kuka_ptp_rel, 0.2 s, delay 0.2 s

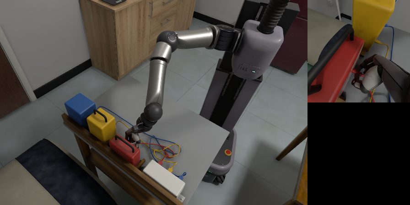R joints 103 49 45 75 79 53 -21, 599 -364 27, 57 20 -79, -31 -85 -43, 1, tips 13 29 90, 16 46 92, 6 38 52, -8 36 47. Torso joints 707. Base. Camera 992 -169 788, -65 -20 -73, -36 93 7

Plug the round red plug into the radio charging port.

PTP_REL {A1 0.48, A2 0.56, A3 -0.18, A4 0.85, A5 -0.39, A6 0.02, A7 -0.02}
GRIP(0.0)
